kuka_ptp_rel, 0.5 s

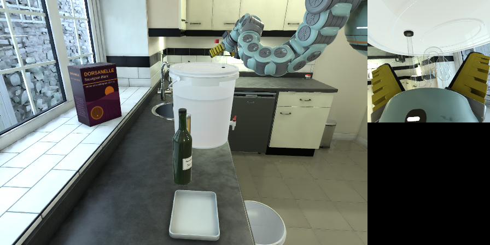R joints 66 12 -31 31 127 33 145, 504 -403 461, 42 -62 -67, 83 56 1, 87. Torso joints 941. Camera 612 710 565, 6 -92 -39, -100 -7 0

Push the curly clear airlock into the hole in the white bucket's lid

PTP_REL {A1 -13.67, A2 2.10, A3 6.03, A4 5.02, A5 -11.52, A6 6.85, A7 -8.55}
